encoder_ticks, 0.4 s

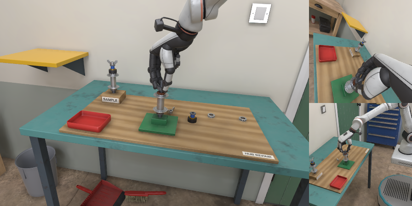R joints -34 16 101 2 30 -22, 581 395 172, 1 0 -100, 76 65 1, 19, tips 21 45 176, 34 85 178, 8 86 178, -14 59 80, -31 59 72. Torso joints 445. Base. Camera -74 291 401, 90 17 -41, 20 -98 4
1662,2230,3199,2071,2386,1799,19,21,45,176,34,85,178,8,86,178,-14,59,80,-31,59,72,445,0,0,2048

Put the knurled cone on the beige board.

1663,2204,3165,2037,2454,1799,4,22,56,173,33,79,176,8,82,176,-14,61,79,-30,59,72,445,0,0,2048
